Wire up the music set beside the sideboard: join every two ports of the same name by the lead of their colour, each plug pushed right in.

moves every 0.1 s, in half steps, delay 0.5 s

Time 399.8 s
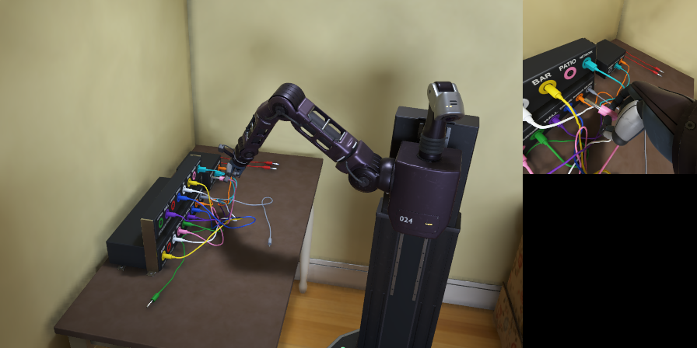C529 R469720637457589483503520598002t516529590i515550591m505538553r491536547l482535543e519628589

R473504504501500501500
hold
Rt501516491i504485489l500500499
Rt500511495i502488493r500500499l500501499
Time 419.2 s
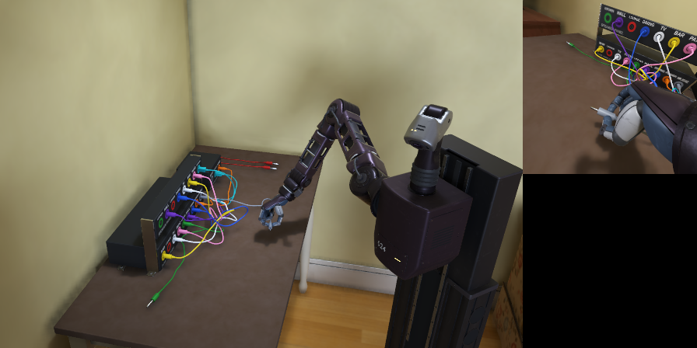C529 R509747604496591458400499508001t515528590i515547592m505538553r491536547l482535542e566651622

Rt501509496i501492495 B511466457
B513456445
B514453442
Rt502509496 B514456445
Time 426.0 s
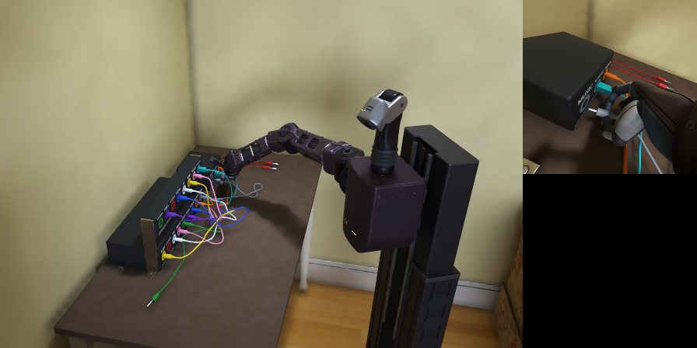C529 R462756696460591511526500597002t516528591i521546592m505538553r491536547l482535542e528682645

R497498500500510497500
R493498499500510497500
R490498501
R487498501501504501500
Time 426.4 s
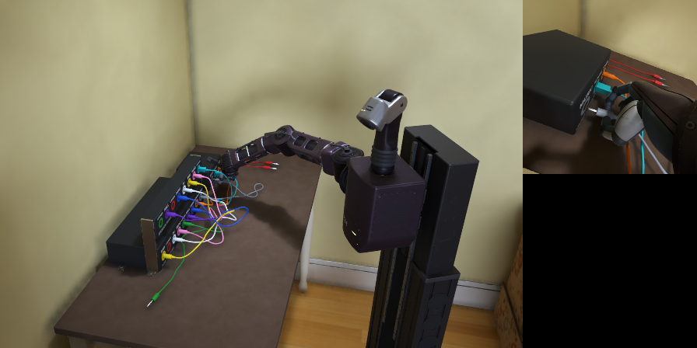C529 R462756697462592513533500594002t516528591i521546592m505538553r491536547l482535542e525683642

R492498500506500511500
R493498499510500521500
R496500496511500526500
R494500494511500526500
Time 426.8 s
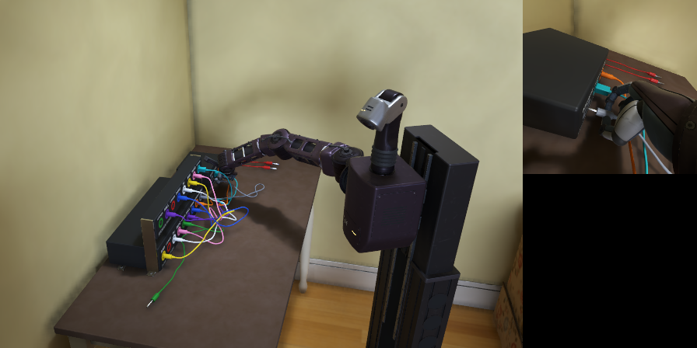C529 R461756697465592515540500592002t516528591i521546592m505538553r491536547l482535542e521685640

R494498494507498518500t505510495
R494498494
hold
hold
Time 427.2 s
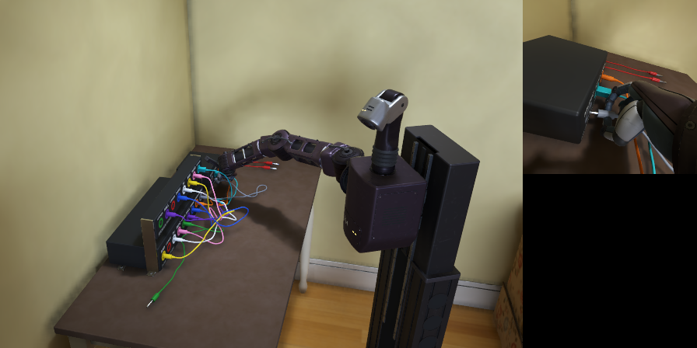C529 R460756699458588520541499591001t514528591i521546591m505538553r491536547l482535542e521686639

Ri497491494
Rt505510495
hold
Rt504512495
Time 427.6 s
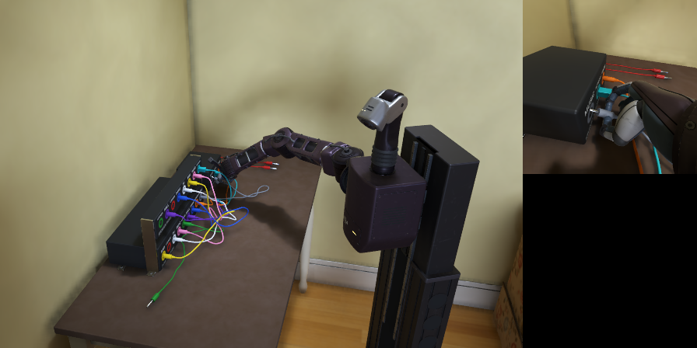C529 R459756698449583523541500591001t515528591i521546591m505538553r491536547l482535542e524685642

Rt502514494i502489494
Ri502489493
Rt500513494
Rt499511495
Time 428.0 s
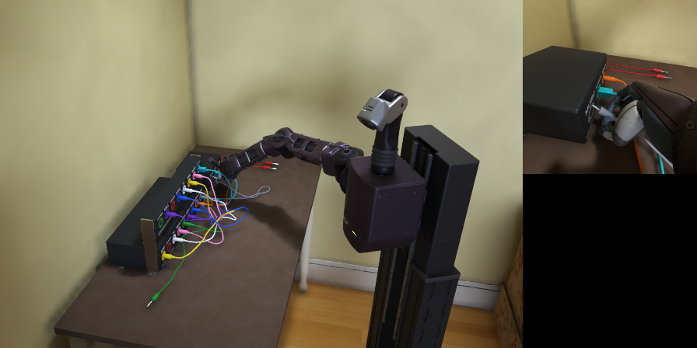C529 R459756698449583523541500591001t516528590i516546591m505538553r491536547l482535542e524685641

R503498497500500500500t499509496i501489494
R513498496i501490494
R521498493
Rt499508496i502491495
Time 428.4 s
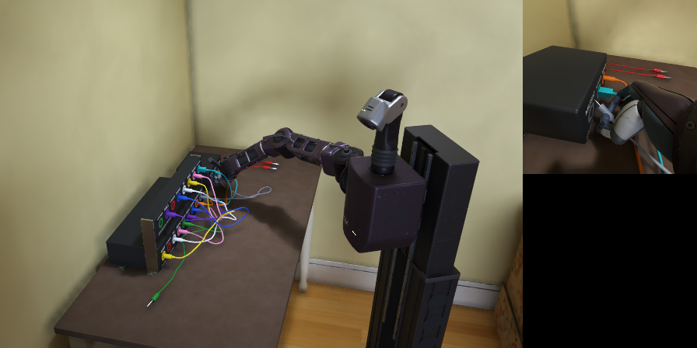C529 R459756698449583523541500591001t519529590i517547592m505538553r491536547l482535542e524685641

Ri502492495
R503498497t498507497
hold
Ri501491494
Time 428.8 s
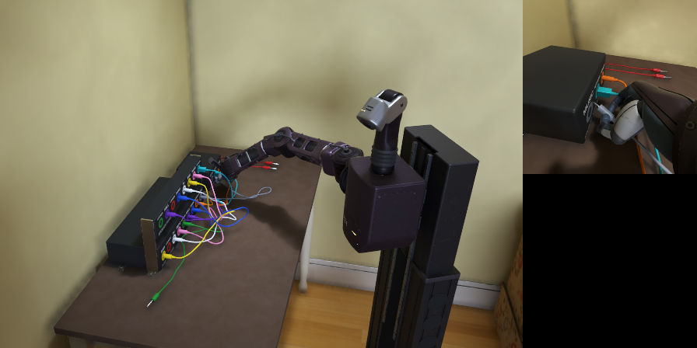C529 R460756698449583523541500591001t519529590i515547592m505538553r491536547l482535542e524684642

hold
Rt500509496i499490493
Ri498490493
Rt502510495i496489493
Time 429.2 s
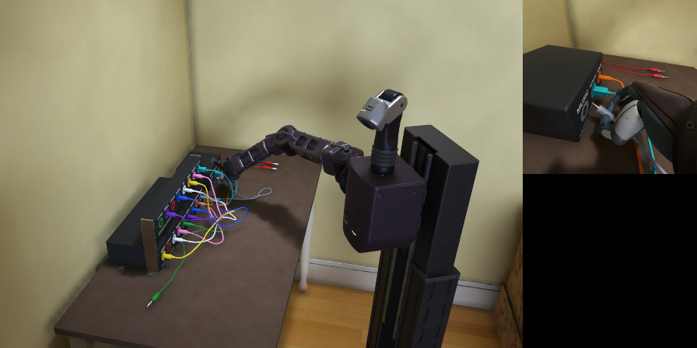C529 R461756697449583523541500591001t518529591i517547592m505538553r491536547l482535542e526683644

hold
Rt503510495i500490494
hold
R500498497499500499500
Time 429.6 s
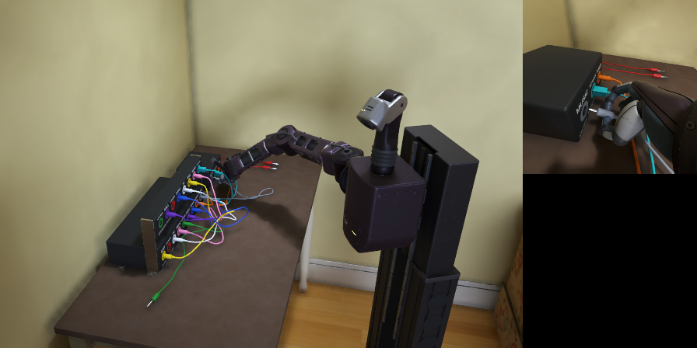C529 R461756697449583523541500591001t515528591i522546592m505538553r491536547l482535542e527683644

R500498497497498494500
R499498499497498491500t502509496
R500498497496498490500
R500496497496498490500
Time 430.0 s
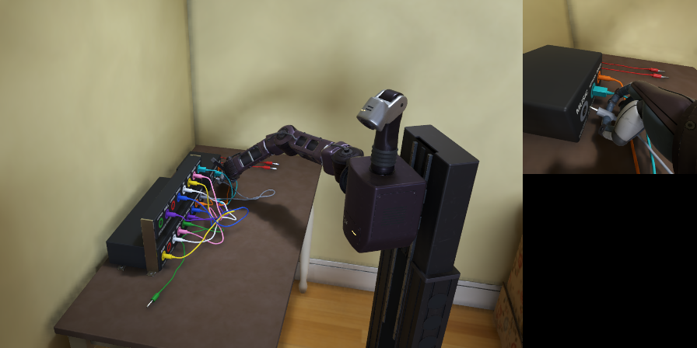C529 R461756697449583523541500591002t516528591i519546592m505538553r491536547l482535542e527683644

R500496497496498490500i497491494
R499496499496498490500
R499498499496498490500i498492494
R499498499496498490500i499492495
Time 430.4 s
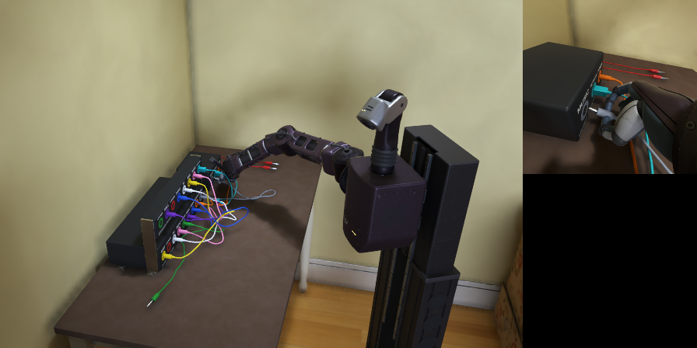C529 R461756697452585521540500592002t516527591i521546592m505538553r491536547l482535542e526683643

R500498497496498490500
R500498497496498490500
R501496499497498489500
R500496500497498489500
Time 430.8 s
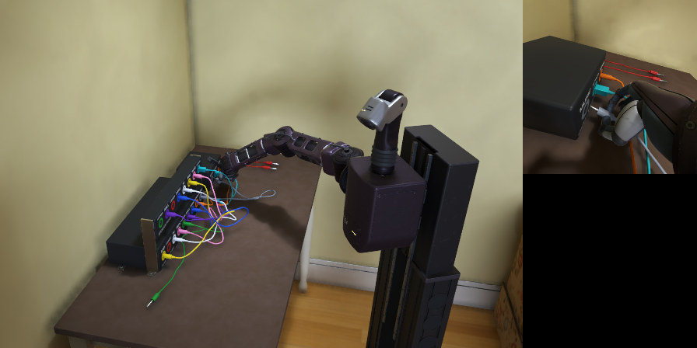C529 R461756697458589518539500592002t516527591i517546592m505538553r491536547l482535542e524684642

R499496499496498490500
R494498500496498493500
R490498499
R489498500503500506500
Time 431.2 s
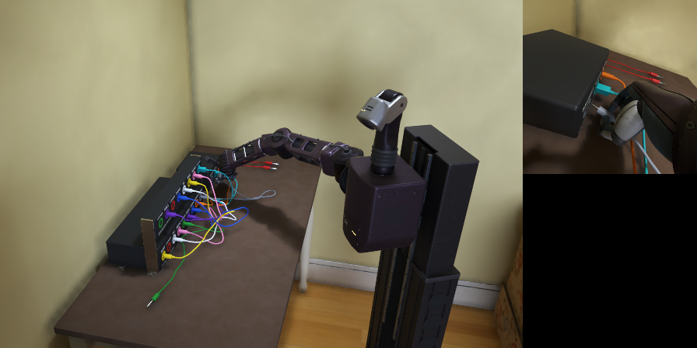C529 R461756697464592514538500593002t517527591i515546592m505538553r491536547l482535542e522685640

R493496499510500518500
R496498499513500530500t501510496
R497500497513500535500t502511495i502491494
R496500496510500530500
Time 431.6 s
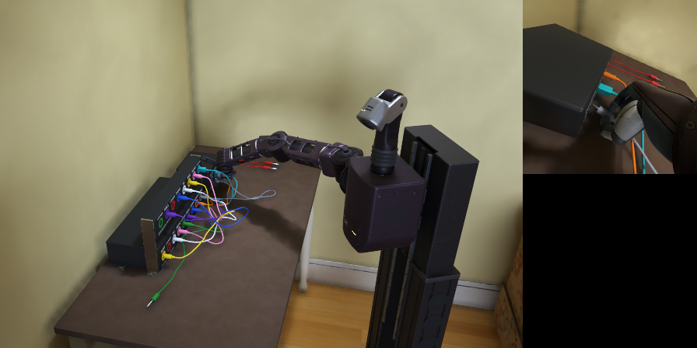C529 R460756698470595511536500593002t517527591i516546592m505538553r491536547l482535542e519687638

Rt501510495
Ri502490494
hold
Rt501511495i502489493
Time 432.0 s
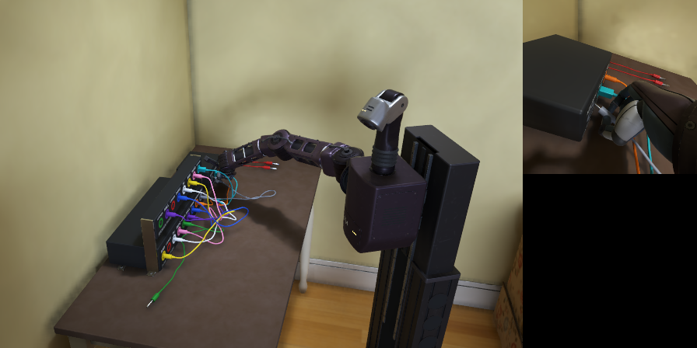C529 R459755698458589517537499593002t516528591i515547592m505538553r491536547l482535542e521686639

R497498497
hold
hold
R510498493
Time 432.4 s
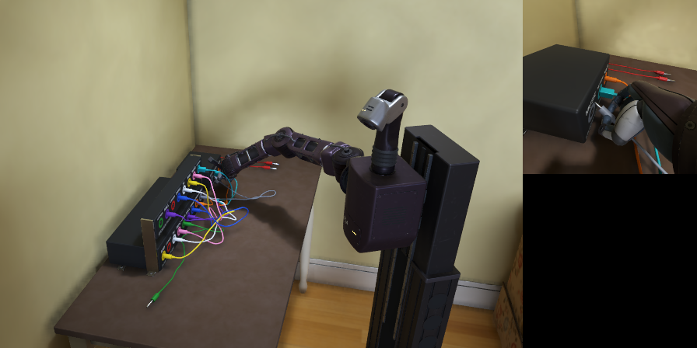C529 R458755698450584520537500593001t516528590i516547592m505538553r491536547l482535542e524685642

R520498492
R518498493
R510498496
hold
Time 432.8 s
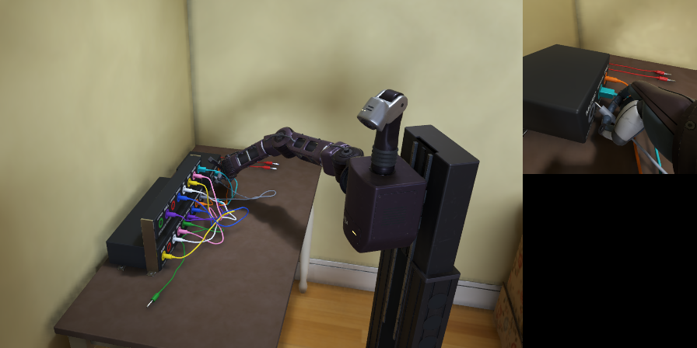C529 R458755698450584520537500593001t516528590i516547592m505538553r491536547l482535542e524685642

hold
hold
hold
Rt500510496
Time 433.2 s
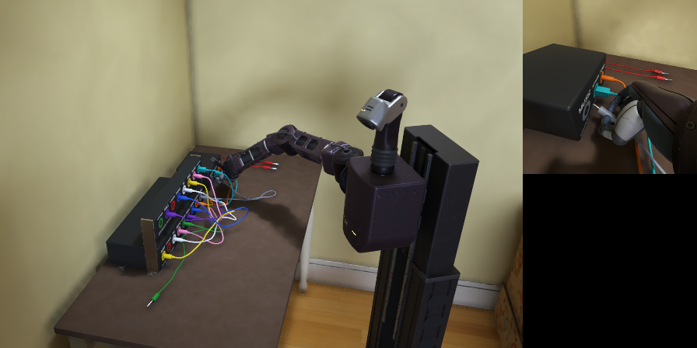C529 R461755697449584520537500593001t516528590i516547592m505538553r491536547l482535542e527683644

hold
hold
R501498499499496496500
R501496499497492491500
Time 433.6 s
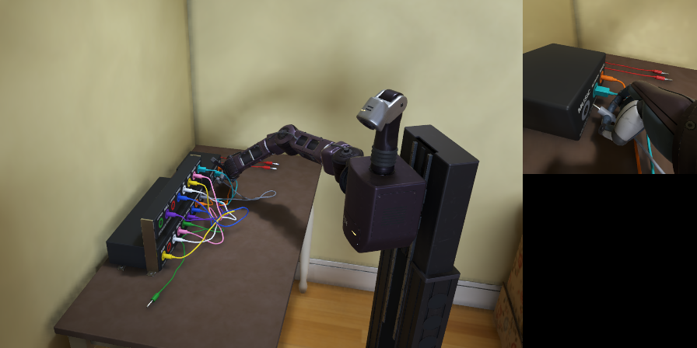C529 R461755697449584520537500593001t516528590i516547592m505538553r491536547l482535542e527683644

R501496499496490487500t500509496i502490494
R503496497496490487500
R501498496494490486500
R503496497494490486500
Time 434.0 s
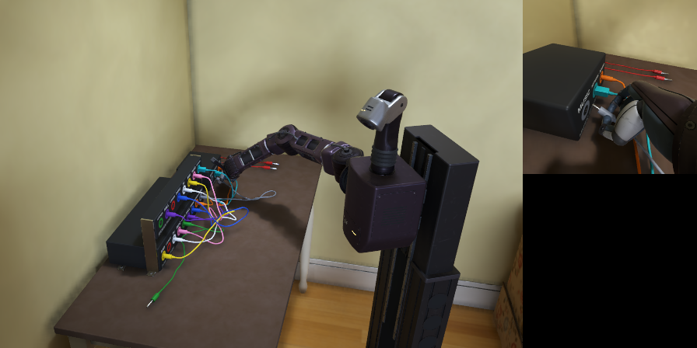C529 R461755697450584520537500593001t516528591i516547592m505538553r491536547l482535542e527683644

R501496499496488484500
R503496497497488486500
R501498496497490486500t500508497
R503496497496490484500i502491494
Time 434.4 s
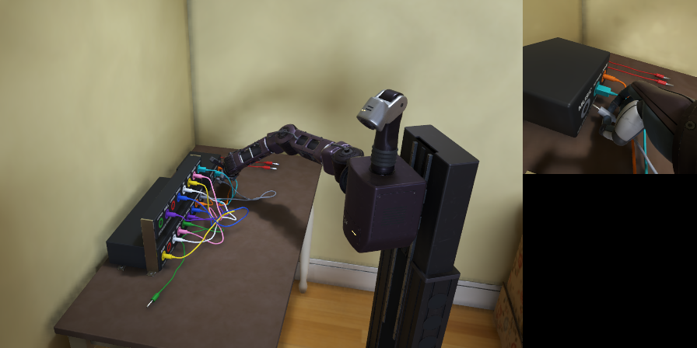C529 R461755697455588514530500595001t515528591i515547592m505538553r491536547l482535542e527683644

R501496499496490484500
R501496499497490486500
R503498497499492487500
R503498497499492487500
